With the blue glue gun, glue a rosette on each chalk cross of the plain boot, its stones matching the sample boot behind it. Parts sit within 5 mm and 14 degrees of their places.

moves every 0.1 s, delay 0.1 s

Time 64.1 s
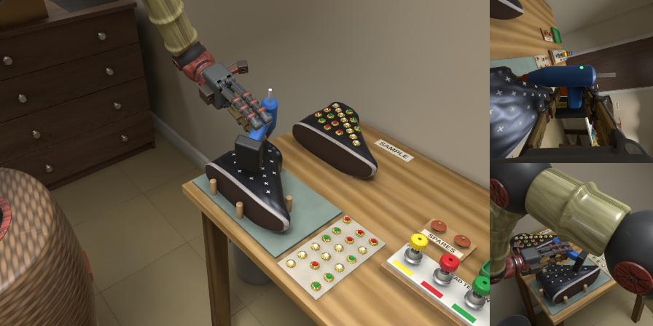C539 R505624436559523422501404473046e436520439

R496502499
hold
hold
hold
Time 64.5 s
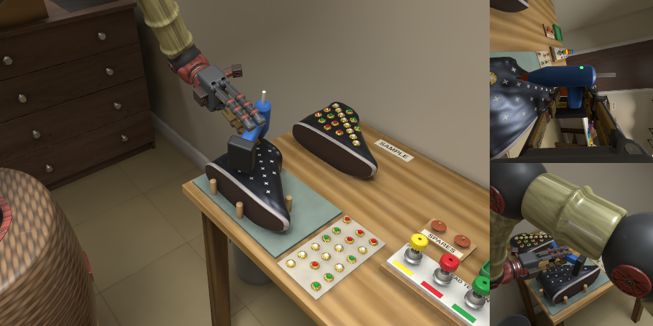C539 R504625436558523422502404474046e436521440

R497502498
R495506497499500500490
R496504497
R498500498
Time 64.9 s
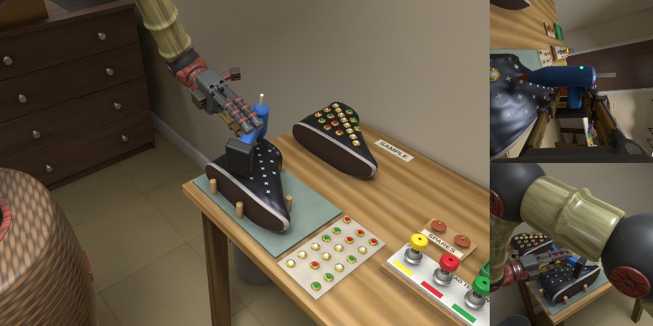C539 R503628436558522422502403475046e435523441

hold
hold
R500498499500500500490
R500498499500500500490
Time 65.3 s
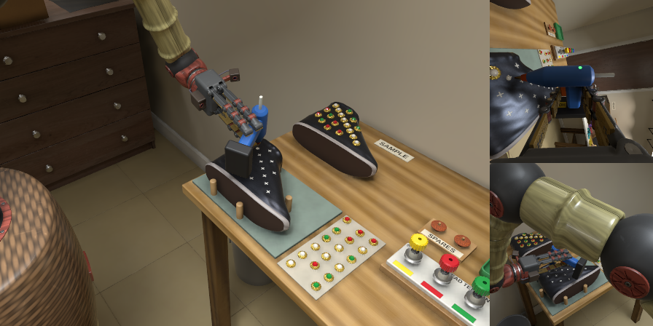C539 R503628435558522422502403474040e435522441

R499498499500500500490
R499497499500500500490
R500497499500500500490
R500498498
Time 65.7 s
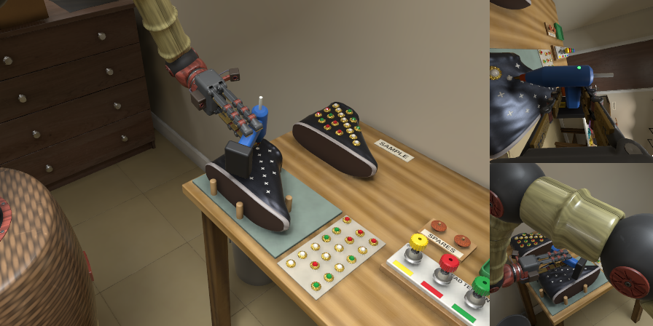C539 R503628436558523422502404474038e435522441

hold
hold
R499497499500500500510
R499496499500500500505
R500493499
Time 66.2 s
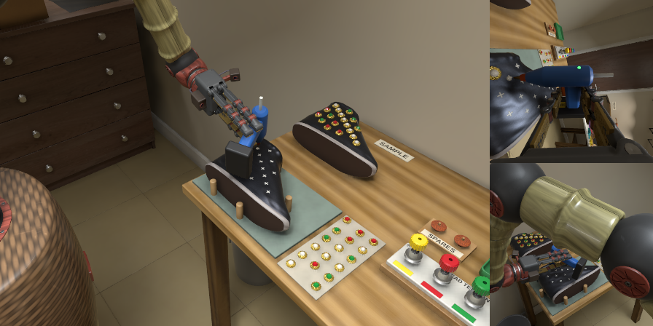C539 R503628436558523422502404474038e435522441

R500491498
R499488498
R502486498500500499500
R515487496504501497500
